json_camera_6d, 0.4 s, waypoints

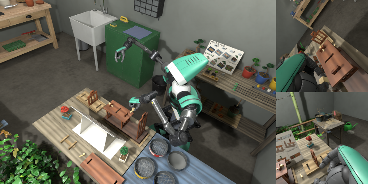R -165 -276 1578, -1 100 3, -99 -1 -13, 14, tips 15 26 124, 15 68 126, 6 43 74, -10 40 66, -21 39 59. L -30 125 1320, -21 80 56, 74 51 -44, 0, tips 15 -37 124, 16 -59 125, 6 -44 67, -9 -40 59, -20 -38 55. Base. Camera 2112, 9 -72 -69
{"right": {"position": [-0.165, -0.276, 1.578], "rotation": [0.126, 0.033, -0.991, -0.992, -0.008, -0.127], "gripper": 0.014, "thumb": [0.015, 0.026, 0.124], "index": [0.015, 0.068, 0.126], "middle": [0.006, 0.043, 0.074], "ring": [-0.010, 0.040, 0.066], "little": [-0.021, 0.039, 0.059]}, "left": {"position": [-0.030, 0.125, 1.320], "rotation": [0.634, -0.325, 0.701, 0.743, 0.509, -0.436], "gripper": 0.000, "thumb": [0.015, -0.037, 0.124], "index": [0.016, -0.059, 0.125], "middle": [0.006, -0.044, 0.067], "ring": [-0.009, -0.040, 0.059], "little": [-0.020, -0.038, 0.055]}, "base": [0.000, 0.000, 0.000]}

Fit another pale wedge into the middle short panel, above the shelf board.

{"right": {"position": [-0.165, -0.276, 1.578], "rotation": [0.126, 0.033, -0.991, -0.992, -0.008, -0.127], "gripper": 0.015, "thumb": [0.014, 0.026, 0.125], "index": [0.015, 0.068, 0.126], "middle": [0.006, 0.043, 0.074], "ring": [-0.010, 0.040, 0.066], "little": [-0.021, 0.039, 0.059]}, "left": {"position": [-0.034, 0.145, 1.337], "rotation": [0.884, -0.089, 0.459, 0.396, 0.664, -0.634], "gripper": 0.000, "thumb": [0.018, -0.060, 0.113], "index": [0.020, -0.036, 0.115], "middle": [0.006, -0.044, 0.067], "ring": [-0.010, -0.040, 0.059], "little": [-0.019, -0.038, 0.055]}, "base": [0.000, 0.000, 0.000]}
